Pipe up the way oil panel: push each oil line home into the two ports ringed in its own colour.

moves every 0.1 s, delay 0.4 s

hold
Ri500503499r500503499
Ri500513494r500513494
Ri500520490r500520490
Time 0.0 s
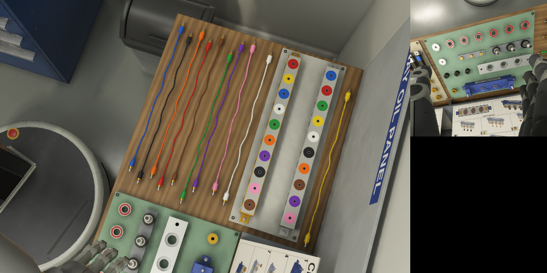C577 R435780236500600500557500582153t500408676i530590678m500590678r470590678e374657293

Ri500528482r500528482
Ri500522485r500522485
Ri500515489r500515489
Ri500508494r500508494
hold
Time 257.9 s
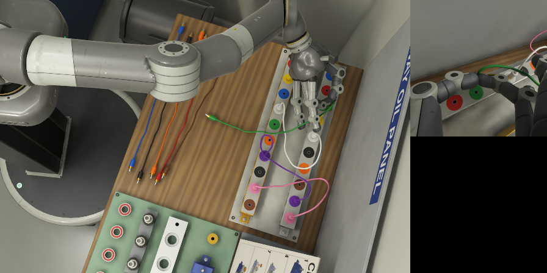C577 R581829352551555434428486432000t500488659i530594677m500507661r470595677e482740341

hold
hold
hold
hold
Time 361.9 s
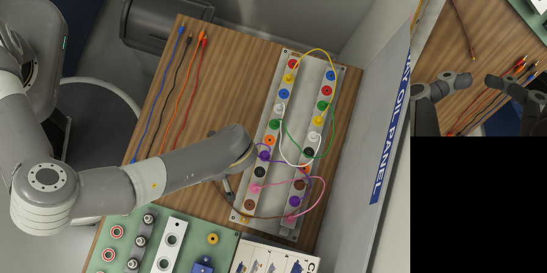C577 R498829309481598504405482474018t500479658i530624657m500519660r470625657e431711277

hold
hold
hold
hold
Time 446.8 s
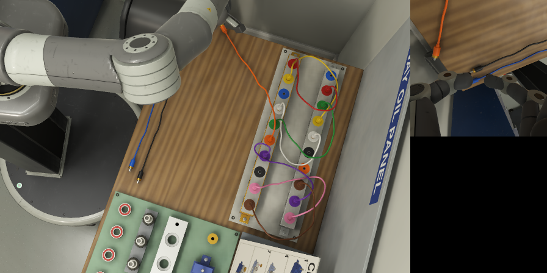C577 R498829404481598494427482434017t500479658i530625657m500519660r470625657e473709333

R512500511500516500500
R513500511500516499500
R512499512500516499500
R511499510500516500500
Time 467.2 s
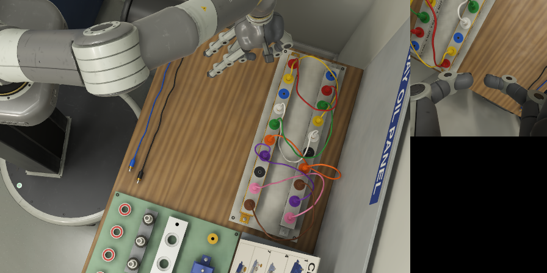C577 R526808379504599487400503492016t500480658i530624657m500518660r470624657e461691328

R464519525507511506500
R464519525507511506500
R465519525507511506500e506510497
R467519524507511506500e506511496
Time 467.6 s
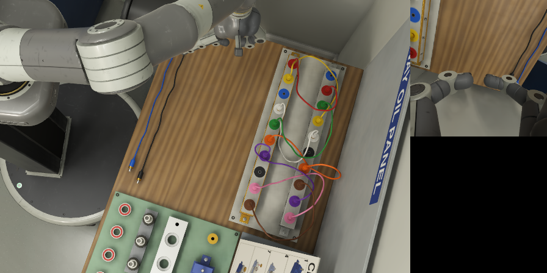C577 R510817391493600498401494511016t500480658i530624657m500518660r470624657e463692330

R469517522507510506500
R476512517506507505500
R484508511504505503500
R492504505
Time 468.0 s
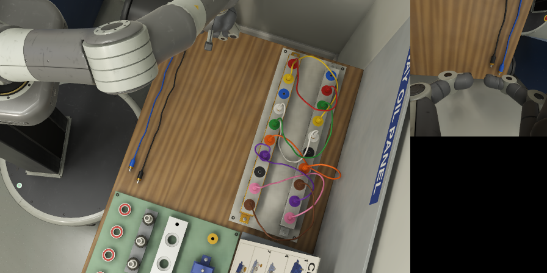C577 R496825402486599508404485525016t500480658i530624657m500518660r470624657e465695330

hold
hold
R501500500
hold
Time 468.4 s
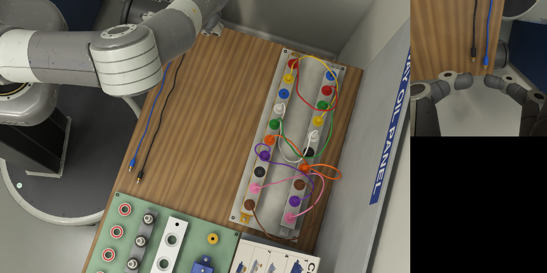C577 R488829407483597515408479532016t500480658i530624657m500518660r470624657e466697330

hold
R498509496
R496520491
R495528488
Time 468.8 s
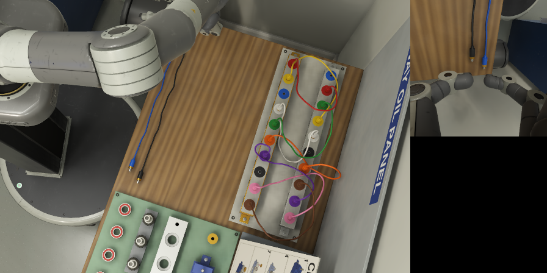C577 R488829407483597515408478531016t500480658i530624657m500518660r470624657e466697330

R495532486
R495531487
R496527491
R498520495
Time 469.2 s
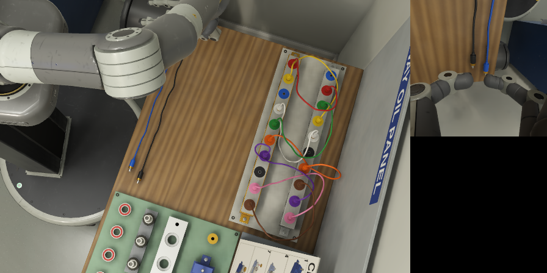C577 R487836404482597515408478532016t500480658i530624657m500518660r470624657e468701329

R499514498
R500507500500501500500
Rt500503501m500496500
Rt500504501m500495500
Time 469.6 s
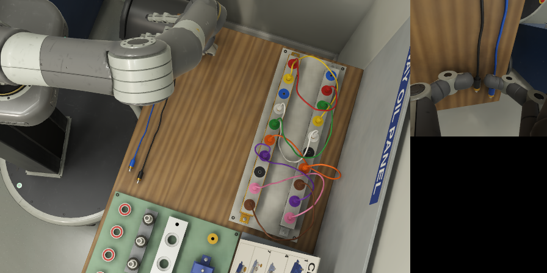C577 R485849400482597515408478531016t500480658i530624657m500518660r470624657e471707329

R498504500t500504501m500495500
Rt500504501m500495500
Rm500495500
Rt500504501m500495500
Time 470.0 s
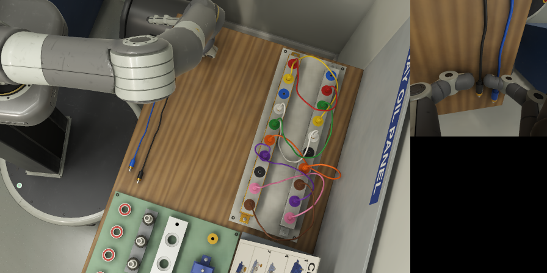C577 R486849400484598515407480532010t500482657i530624657m500516660r470624657e471707330

Rt500504501m500495500
Rt500504500m500495500
Rt500504500m500495500
R498502501t500501499m500496498
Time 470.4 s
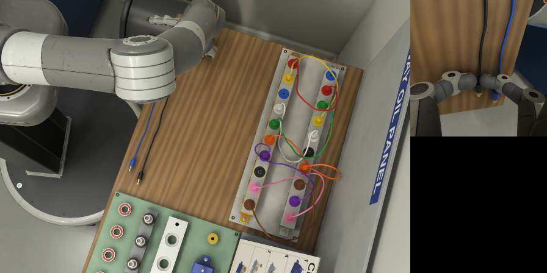C577 R486850400484598515407480532000t500486658i530624657m500509660r470624657e471707330

R498500501t500505497i500494505m500491494r500495505
R498496501t500509495i500493506m500486491r500493506
R499491500i500493506m500485490r500493506
R500483499t500507496i500492506m500489493r500492506
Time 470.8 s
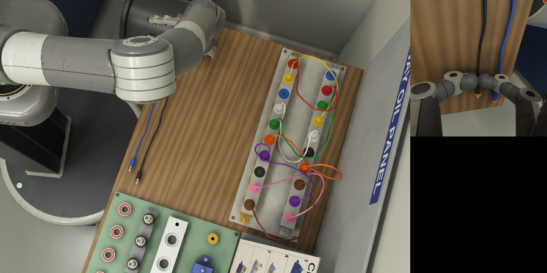C577 R486849400483597515408479532000t500487658i530624657m500508661r470624657e472707330

R502477497499499500500t500504498i500492506m500492496r500492506e492487493
R512474489496496499500i500492506r500492506e491486494
R522475479493494498500t500505497i500492505m500492495r500492505
R529478471490492498500t500506497i500492505m500490494r500492505
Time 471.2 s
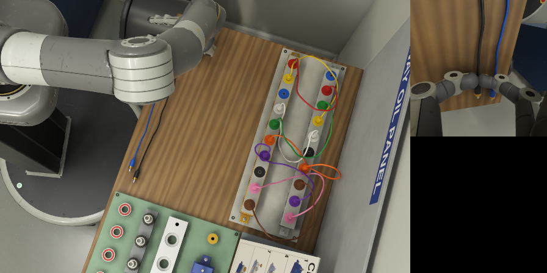C577 R486845400483597515408478532000t500488658i530617664m500508661r470617663e470705329

R532481469489490498500t500507496i500493504m500489493r500493504
R533482468489490498500t500508495i500493504m500487492r500492504
R534482467488490497500i500494503m500486491
R533483467488490497500t500509494i500495502m500485490r500494503
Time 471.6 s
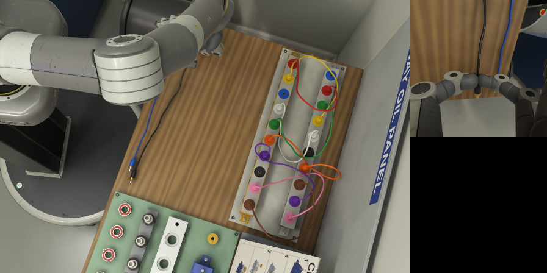C577 R496833389485599502404485524000t500487658i530606671m500508661r470606671e466698327

R533483468488491497500i500496502r500494503e500497507
R533483468488491497500i500496502
R533483467488490497500i500496502
R533483467488490497500i500497501
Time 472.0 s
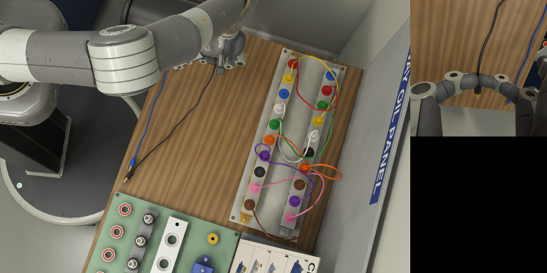C577 R509826376489598486401490513000t500488658i530599674m500508661r470599674e465695330

R532483468488490496500
R532484468488490496500e502501504
R532484467488490497500
R531485468489491497500
